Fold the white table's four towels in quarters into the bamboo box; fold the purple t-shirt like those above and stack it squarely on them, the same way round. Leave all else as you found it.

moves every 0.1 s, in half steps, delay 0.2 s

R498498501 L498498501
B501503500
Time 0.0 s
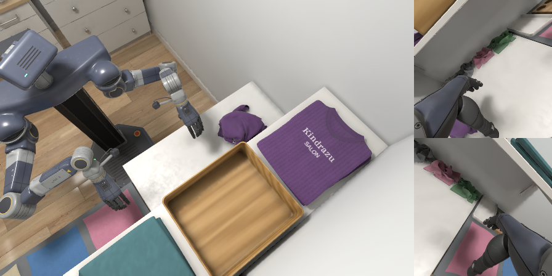C567 R408763301500600500557500418096t515488623i521606624m504606625r487607622l472604602e327731284 L478765376500600500443500582096t515512623i521394624m504394625r487393622l472396602e451765455

B505511500
B509522500
B514532501
B518541501
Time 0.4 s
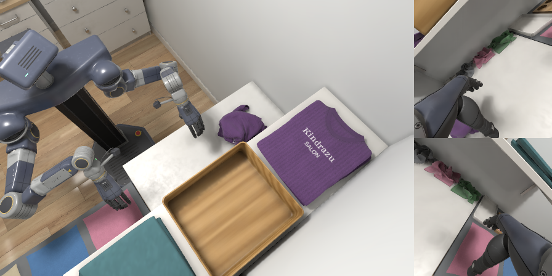C567 R412763301500600500557500418096t515488623i521606624m504606625r487607622l472604602e332731285 L482765377500600500443500582096t515512623i521394624m504394625r487393622l472396602e456765456

R503500503 B521549501
B523554500
B524557500
B525559501
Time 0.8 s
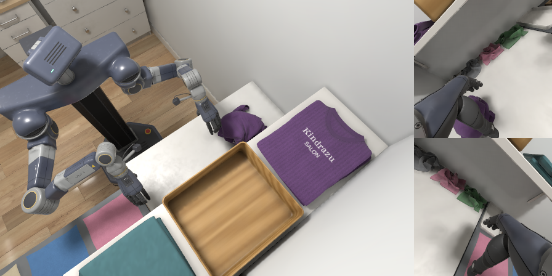C567 R432763305500600500557500418096t515488623i521606624m504606625r487607622l472604602e348731288 L502765381500600500442500582096t515512623i521394624m504394625r487393622l472396602e472765459

B525558501
B523555501
B521551501
B519544501
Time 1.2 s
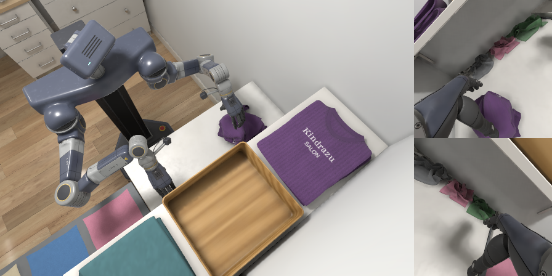C567 R464763312499600500557500418096t515488623i521606624m504606625r487607622l472604602e382731295 L534766388499600500442500582096t515512623i521394624m504394625r487393622l472396602e506765467

R494498501 B516536500
B511526500
B507516500
hold
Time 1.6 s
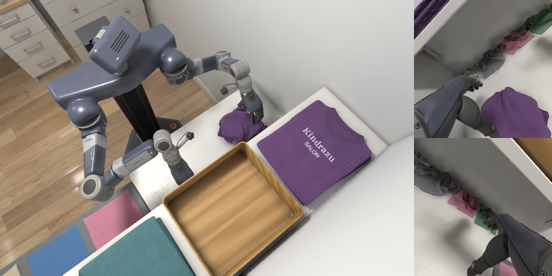C567 R482763316499600500558500418096t515488623i521606624m504606625r487607622l472604602e399731299 L551766392499600500442500582096t515512623i521394624m504394625r487393622l472396602e524765471

hold
hold
hold
hold
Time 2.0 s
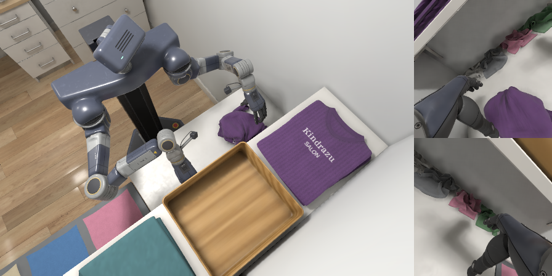C567 R482763316500600500558500418096t515488623i521606624m504606625r487607622l472604602e401731299 L552765392500600500442500582096t515512623i521394624m504394625r487393622l472396602e525765471

hold
hold
hold
Rm500499500r500499500 L494498499m500501500r500501500
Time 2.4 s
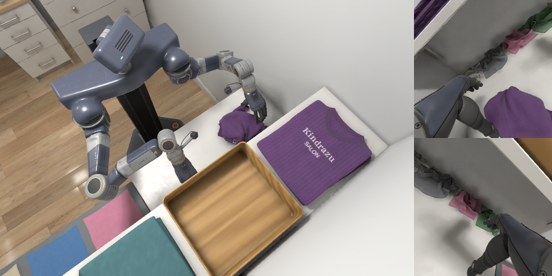C567 R483763317500600500558500418096t515488623i521606624m504606625r487607622l472604602e401731299 L552766393499600500442500581096t515512623i521394624m504394625r487393622l472396602e525765471

R496504499500498500500 L491502494500502500500
R496512499500496500500t500502501i500498501m500497500r500498500l500498501 L485508484500506500500t500498501i500502501m500503500r500503500l500502501
R493522494500492500500t500510503i500495502r500498500 L473516467500510500500t500490503i500505502r500502500
R490530489500488500500t500503501i500497501m500497500r500497500 L462524452500514500500t500497501i500503501m500503500r500503500
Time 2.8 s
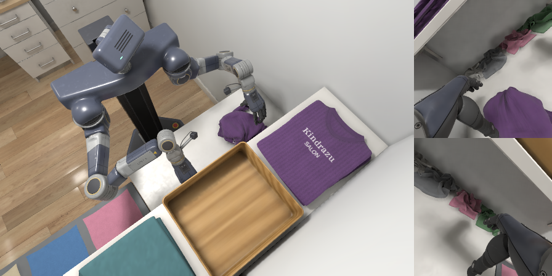C567 R482764316500600500559500419096t515488623i521605624m504605625r487605622l472604603e401732299 L551766391499600500444500583096t515512623i521395624m504395625r488395622l472396603e525766470

R491538487500484500500t500507502i500495501m500497500r500497500l500498501 L456530438500518500500t500493502i500505501m500503500r500503500l500502501
R496542484500482498500t500518503i500491502m500494501r500495500l500496502 L454532429500520498500t500483503i500509502m500506501r500505500l500504502e516510461
R500542482500482498500t500502499i500499499m500496500l500499501 L458534426500522498500t500498499i500501499m500504500l500501501e517508457
R503540480500482500500t500497498i500504498m500496500r500495500l500497502 L462532427498522500500t500502498i500496498m500505500r500505500l500503502e514510452
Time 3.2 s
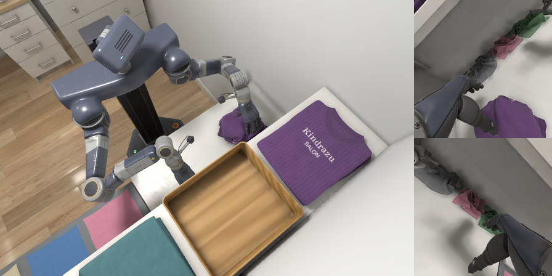C567 R482772314500600500568500426084t515499626i521595627m504600625r488601622l472601604e394738298 L542773377500600501455499589084t515501626i521405627m504400625r488399622l472399604e528768463

R505540479500482500500t500493497i500508497m500497499r500496500l501500500 L469532426498522500500i500492497r500504500l501500500e512510449
R508538477500482498500t500501499i500502498m500495500r500495500l500497501 L473532427498522500500t500500499i500498498m500505500r500505500l500503501e511508445
R511536474499484498500t500504500i500498498r500496500l500496502 L477532426500520500500t500496500i500502498r500504500l500504502e513506448
R512536474498484500500t500506500i500496498m500495500r500495500l500495502 L481532427498520500500t500494500i500504498m500505500r500505500l500505502
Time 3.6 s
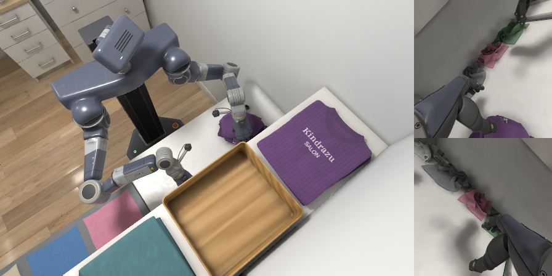C567 R483781309500600501577500437082t515498624i521596627m504595625r488595622l473598606e389744298 L536781361500600500471500596083t515502624i521404627m504405625r488405622l473402606e531770452

R515534473500482500500t500505501i500503500m500499500r500497500 L487532429498522500500t500495501i500499500m500501500r500503500
R515532473500482498500t501518500i500497501m500494500r500497500l500497501e493516502 L490532430498520500500t500483500i500503501m500506500r500504500l500504501
R520530470500484498500t500504500i500497500r500496500l500496501e501512502 L495530429498516500500t500497500i500503500m500503500r500503500l500504501
R527530465500484500500t500501499i500492499m500495500r500495500l500493501e512512503 L499530430500512500500t500499499i500508499m500505500r500505500l500506501
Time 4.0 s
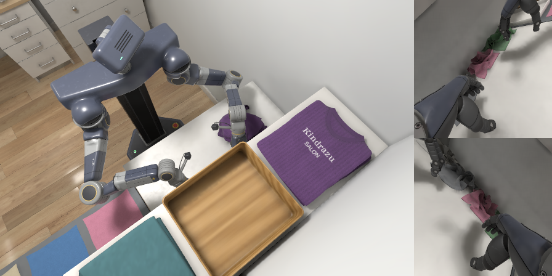C567 R487790302500600500585500448071t515507625i521594626m504591625r488591622l473592608e388748298 L533788344500600500487500599070t515493625i521407626m504409625r488410622l473408608e533771440

R535530459498484500500t499498500i500493499m500495500r500495500 L506530427500512498500t500501500i500507499m500505500r500505500
R540528454499484498500t500507500i500501500m500498500r500498500l500499500 L511528422499512498500t500489499i501500500m500503499r500502500l500501500
R547526450500484498500t501523497i500495500m500494499r500498500l500499500 L515528421498510500500t501473496i500507500m500507499r500502500l500501500
R552524447500486500500t500503500i500496500m500495500r500495500l500494500 L517526422498510500500t500497500i500505500m500505500r500505500l500506500e496484433
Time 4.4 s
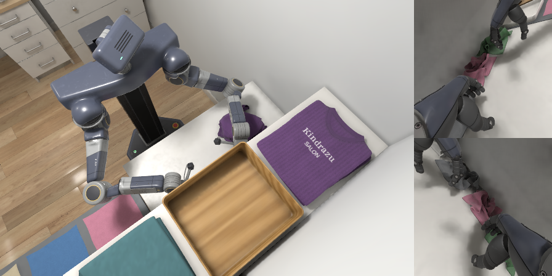C567 R494796295500600500590500457060t515510625i521586626m504585625r488585622l473585609e390750299 L534795330500600501496499600060t515491625i521415625m504415625r488415622l473414609e534770430

R550520448498488500500t500498500i500491499m500495500l500494500 L520524429498510500500t500504501i500504500l500506500e495480437
R544516455499488498500t499493501i500496500m500496501r500495500l500496500 L521520439498508500500t500506501i500501499m500500501r500506500l500505500
R532510469500492498500i500495500m500497500r500496500 L516512459498504500500t500503500i500504500m500503500
R518506484498496500500t500509499l500499500 L508504477498502500500
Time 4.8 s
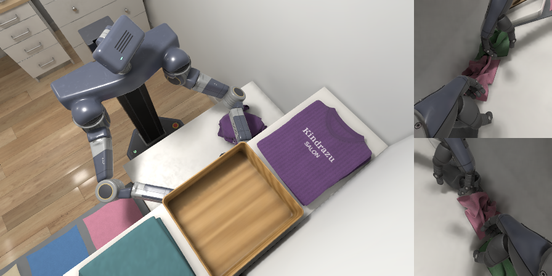C567 R506802282500600500595500468047t515517624i521579625m504578625r488580622l473580609e404753302 L540801311500600501504499600047t515482624i521419625m504420625r488420622l473420609e533766412

R508500494498498500500t500499500 L502500490498502500500
Rt500498500
hold
hold
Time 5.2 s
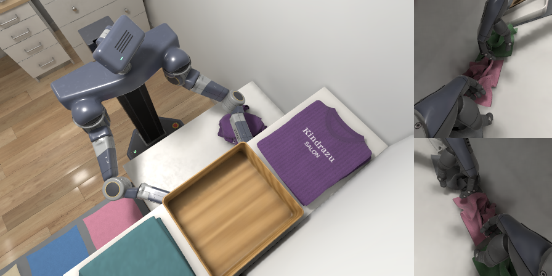C567 R509803279500600500596500470042t515520624i521577625m504577625r488578622l473579609e408753304 L541802308500600500506500600045t515483624i521423626m504423625r488422622l473421609e532765409

hold
hold
R497496503
R495496503 L497496503
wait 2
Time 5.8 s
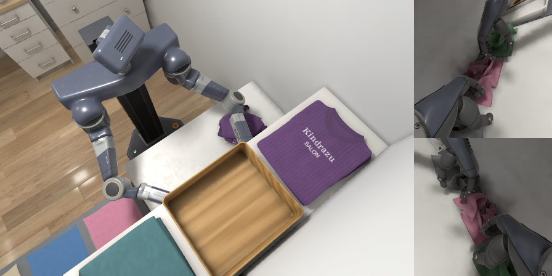C567 R509802279500600500596500470045t515517624i521577625m504577625r488578622l473579609e407753303 L541802308500600500506500600045t515483624i521423626m504423625r488422622l473421609e532765409

hold
R504498499500498500500 L499500494
R510500494500494500500t500501500i500499500r500498500l500498500 L501500486500498500500i500501500r500502500l500501500
R519502490500490500500t501507500i500496500m500498500 L504500476t500494500i500504500m500502500
R526502486500486498500t500503500i500497500m500497500r500497500l500497500 L508504467500496500500t500498500i500502500r500502500l500502500
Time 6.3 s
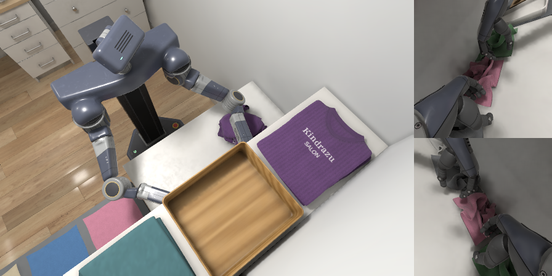C567 R510802279500600500596500472045t515517624i521577625m504577625r488577622l473579609e409753304 L541802307500600500505500600045t515483624i521423626m504423625r488422622l473421609e532765407

R528506486499484498500t501512498i500493499m500496499 L507508463500496498500t500489499i500506499m500503500
R526512486498482500500t499500500i500499500m500497500r500497500l500498500 L506512467499496498500t499500500i500501500r500502500l500502500
R519516490500482500500t500505499i500496499 L503516478498496500500t500495500i500504500r500507500l500507500
R509518498500484500500t500496501i501502501 L502520490500496500500t500504500i500498500r500501500l500501500
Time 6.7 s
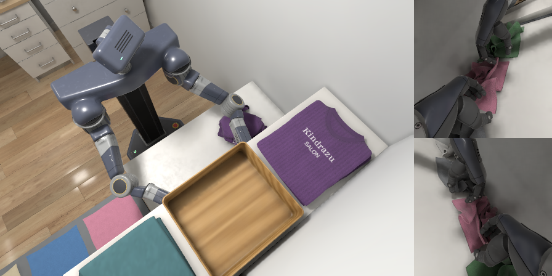C567 R516804276500600500598500482032t515525624i520571625m504573625r488574622l472576609e419752309 L543804299500600500503500600034t515476624i521428625m504426625r488425622l473423609e529763400

R500524500 L500524498t500503500
R496526501i500502500 L496526499
R495520503t500498500 L496520501
R498512501 L498512501
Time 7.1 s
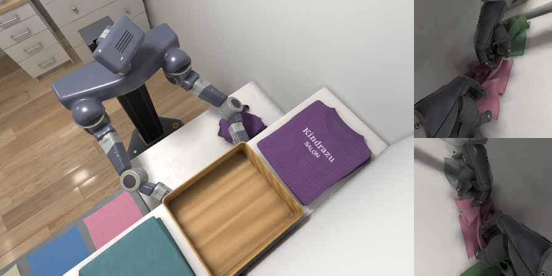C567 R518809275500600500600500492035t515523624i521572626m504572625r488573622l472575609e425753313 L544809297500600500501500600037t515479624i521427625m504426625r488426622l473425609e528764398

R497506503 L500506502
hold
Ri500501501
hold
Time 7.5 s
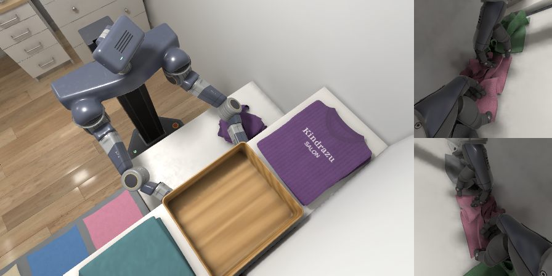C567 R518811275500600500600500491036t515521624i521571625m504572625r488573622l472575609e425754313 L544812297500600500500500600038t515480624i521427625m504426625r488426622l473424609e527765398

Ri500502501
hold
L498500501
R496502501 L498502501
Li501500500
Ri501502500 L500502502i501500501
R497502503i501503500 L500504502
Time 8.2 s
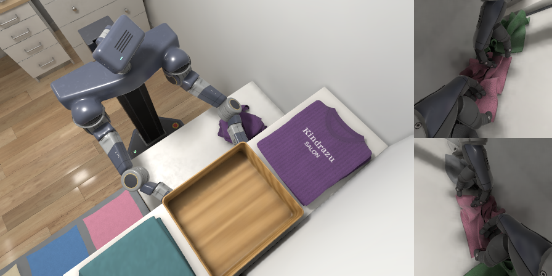C567 R518811275500600500600500491036t515521624i521571626m504572625r488573622l472575609e425754313 L544812297500600500500500600038t515480624i521427625m504426625r488426622l473424609e527765398

hold
Lm499500500
R496504501i499501500r500498500l500497500 L498502501t500498500i499502499m500502500r500502500l500502500
Rt500509498i499494499m500498499r500495500l500494500 Lt501493499i499506499r500507500l500507500
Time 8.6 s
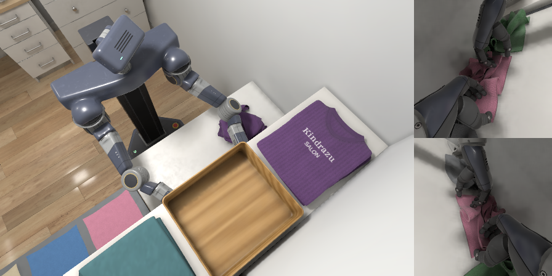C567 R518812275500600500600500491037t515521624i522574625m504572625r488573622l472575609e425754313 L544813297500600500500500600038t515480624i522427626m504426625r488426622l473424609e527766398

Rt500502500i499496500m500498500r500499500l500498500 L498502501t500498500i500501499r500502500l500502500
Rt501510498i500494499m500497499r500497500l500497500 L498502501t501492499i500505499m500502500r500505500l500505500
R495502503t502520495i499489498m500494499r500497500l500498500 Lt500500501i500500501m500503500r499500500l500499500
Rt500502500i500497500m500499500l500496500 L498502501t500492498i500505499r500504500l500504500
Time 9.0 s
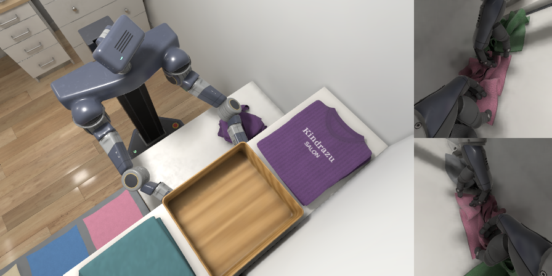C567 R518812275500600500600500491030t515526623i521571625m504571625r488570622l472571609e425754314 L544813297500600500500500600031t515476624i521430625m504428625r488430622l472428609e527766398

Rt501512497i500491498m500495499r500496500l500496500 Lt502477493i499513497m500507498r500504500l500504500
R498500501t499487503i500504501m500501501r500502500l500502500 Lt503471489i499517495m500509497r500505500l500505500
R498502501i500505501 L498502500t501485495i500509498m500506498r500504500l500504500
Rt499488503i500507502m499503502 Lt498521506i501488503m500495502r500495500l500495500
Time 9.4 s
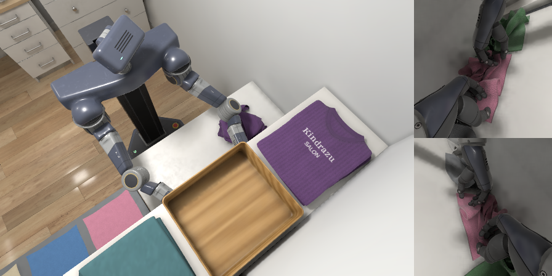C567 R518813275500600500600500491012t516538621i521563624m504566624r488565622l472567609e425754314 L544814297500600500500500600007t517460620i520440623m504434624r488434622l472432609e527766398

R497498503i500506501 L498498501
Ri500505501m500502501 Li500488502m500493502
Ri500504501 Li500492501m500496501
Lt500504501i500494501
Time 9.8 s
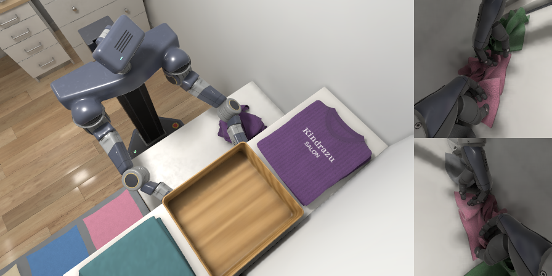C567 R518812274500600500600500491028t515526624i521568625m504568625r488569622l472571609e426754314 L544814297500600500501500600018t516468623i521436625m504433624r488432622l472430609e527766398

Lt500504501i500495501
Lt500504501
hold
Ri500501500 L498504501m499499501
L498506501
hold
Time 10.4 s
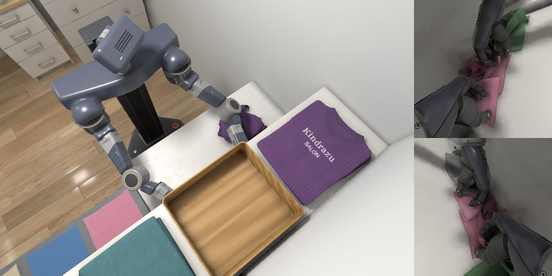C567 R518812274500600500600500491029t515525624i521569626m504569626r488569622l472571609e426754314 L544814297500600500500500600030t515476625i521430625m504431625r488430622l472428609e527766398

L500506502i501497501m500499501
hold
Rm500500499
Ri501500501 L500508502t500501500i500499500m500500501r500501500l500501500
Rm500499500 Lt500494499i500503500m500502500r500507500l500506500
Lt501484496i499508498m500504498
Lt502476493i499513497m500507498l500505500
Ri500500499 Lt502482494r500502500l500503500
Lt502481492i500512496m500507498r500502500l500503500
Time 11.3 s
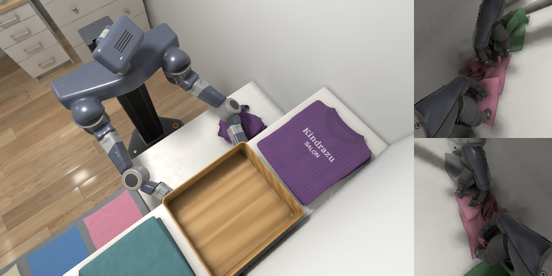C567 R518812274500600500600500491029t515525624i522569626m504569625r488569622l472571609e426754314 L544814297500600500501500600022t515470623i521433625m504433625r488435622l472433609e527766398

Ri499501499 Lt498515506i501493503m500497502r500499500l501500500
L497504503t498515506i501494502m500497502r500503500l501503500
R495500503 L498506501t499505503i500500501m500499502r500504500l500503500
Lt500502501i500498501m500498501
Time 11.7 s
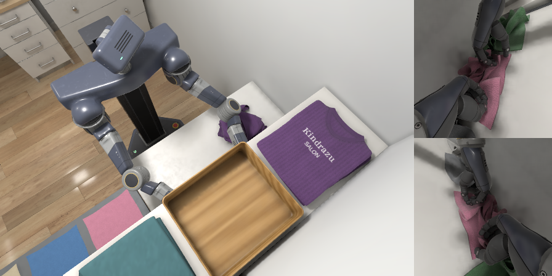C567 R518812274500600500600500491028t515525624i521568625m504568625r488569622l472571609e426754314 L544814297500600500501500600000t517454619i521443623m504439623r488438622l472436609e527767398

Lt501491497i500503499m500501500
Ri500500501 Lt502481493i500508497m500504499l500501500
hold
L497506503t503477488i499512495m501506498
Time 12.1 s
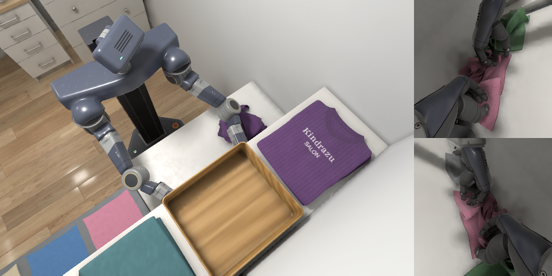C567 R518812275500600500600500491029t515525624i521569625m504568625r488569622l472571609e426754314 L544814297500600500500500600006t516462623i521442624m504439624r488442622l472439609e526766398

Lt504475485i499516494m501507498r500501500l500502500
Lt505474483i499518492m500507497
Lt506475484i499519492r500502500l500502500
R498498501i501500500 L498498501500500500500t500516507i498498502m500499503r499500500l501500500
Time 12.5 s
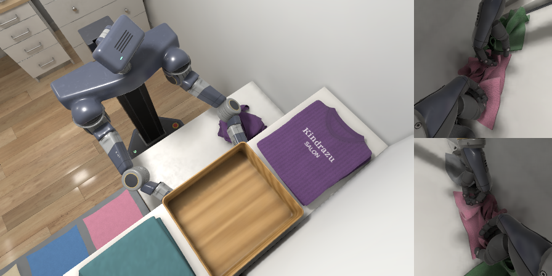C567 R518812275500600500600500491028t515525624i521568626m504568625r488569622l472571609e426754314 L544814297500600500500500600000t515448618i522444624m505444623r488443622l472441609e526767398

Lt501510506i497496502m500498502r500502500l500501500
Rm500500499 Lt503495498i497506497m501503499r500502500l500502500
Lt506480487i498516492m501508496r500503500l500503500
Li498516492r500502500
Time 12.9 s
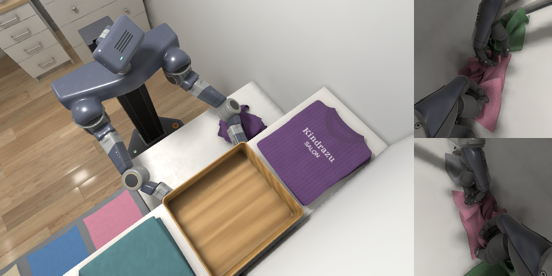C567 R518812274500600500600500491028t515525624i521568626m504568625r488569622l472571609e426754314 L544814297500600500501500600000t514442616i522448623m504445624r487444622l473442609e527767398

Lt502522509i501495503m501499502r500497500l500498500
Ri499501500 Lt502519509i501493503r500501500l500499500
Rm500500501 Lt501515508i500499502m501503501r500505500l500505500
R495498503 L498500501t501516508i500498502m501499501r500501500l500503500
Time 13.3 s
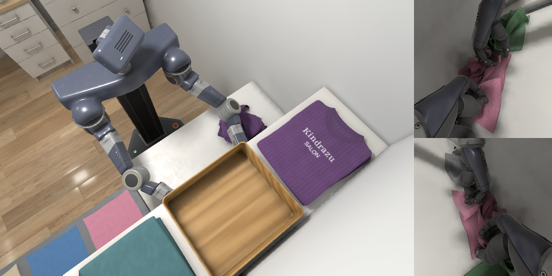C567 R518812274500600500600500491028t515525624i522568626m504568624r488569622l472571609e426754314 L544814297500600500500500600000t514442616i522448624m503445624r487445621l472443609e527766398

R495496503 L498498501t501522507i500493502m501496501r500494500l500495500
R498494501t500499500i500501499m500501500r500501500l500501500 L498496501t501518506i499495501m501498500r500496500l500496500
R498490501 L498492501t501525506i500487500m501490500r500492500l500493500
R497488503i500502500 L498488501t501520507i499491501m501494501r500499500l500498500
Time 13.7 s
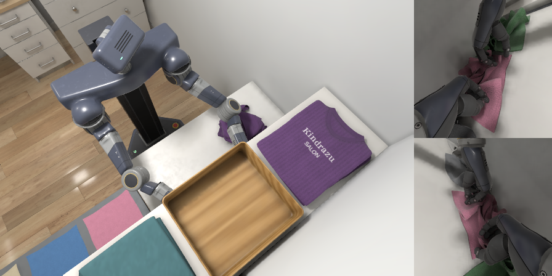C567 R518812275500600500600500491029t515525624i521569626m504569625r488569622l472571609e425754314 L544814297500600500500500600000t514444618i522447625m504445625r487444622l472443609e527766398

R495486503i500501501 L498486501t501528507i500487501m500488501r500491500l500492500
R495486503r500501500 L498488501t501523508i500494502m500495502r500498500l500497500
R495488503 L500488502t501530508i500487502m500488502r500491500l500491500
R493490502t500499500m500501500l500501500 L499488504t500508502i499499500m500499500r500499500l501498500
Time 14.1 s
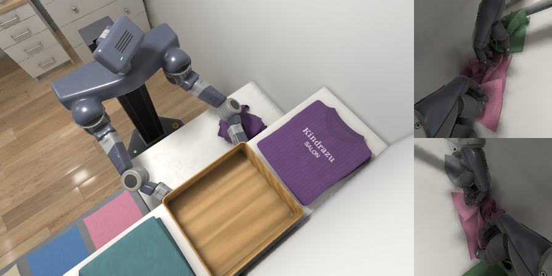C567 R518810275500600500600500491031t515524624i521570625m504569625r488570622l472572609e425753313 L544812297500600500500500600000t514445616i522445624m504443623r487440622l472438609e527766398

R491490502 L499490506t500511501i499491500m500492500r500491500l501491500
R491490504 L498490508t500501500i499499500m500499500r500499500l500499500
R490492506 L496490507t500508500i500492500m500492500r500492500l500492500
R491492504 L497492505t500501500i500501500m501500500r501500500l500500499
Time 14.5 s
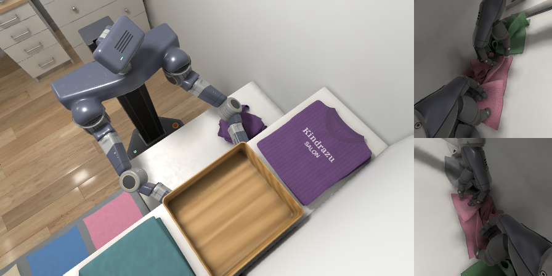C567 R517808275500600500600500491031t515524624i521570626m504570625r488570622l472572609e423753311 L544810297500600500500500600027t515474625i521432625m504432625r487431622l473429610e528765399

R491494504 L499494506t500507500i500494500m500494500r500494500l500494500
R493496502 Lr500496500
hold
L498498501
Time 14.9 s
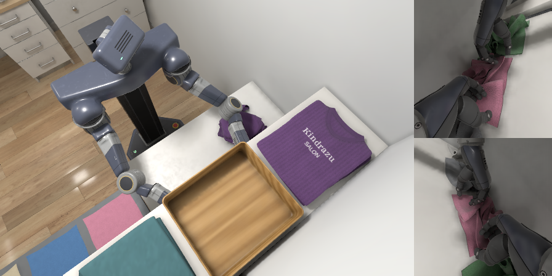C567 R516807275500600500600500491032t515524624i521570626m504570625r488570622l472572609e421754310 L544808298500600500500500600036t515479625i521428626m504427625r488427622l472425609e528765400

hold
hold
R493498504 L497498503
R490498508 L499498504
R485498511 L501500506
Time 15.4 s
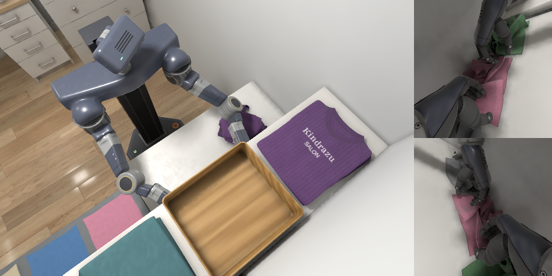C567 R516807275500600500600500491032t515524624i521570626m504570625r488570622l472572609e421753310 L544808298500600500500500600042t515481625i521425625m504425625r487424622l472423610e528765400

R480500514 L500500508
R478502513 L502500509
R478502513 L502502509t500499500i500501500m500501500r500501500
R480504514 L501504506
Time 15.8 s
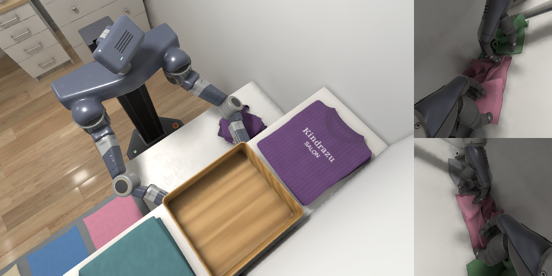C567 R512807277500600500600500491032t515524624i521570626m504570625r488570622l472572609e414756307 L545808300500600500500500600042t515481625i521425625m504425625r487424622l472423610e529766401

R485506511 L501504506
R492508506 L501504504
R497510503 L500506502
R498516501 L498510501
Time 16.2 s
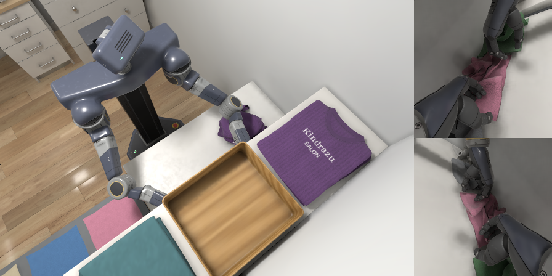C567 R509808279500600500600500491032t515524624i521570626m504570625r488570622l472572609e410758306 L545810301500600500501500600040t515481625i521426625m504426625r487425622l472423610e529767402

R500522502 L498512501
R502516500 L498508501
R502506499 L498506501
R505502495 L498504501
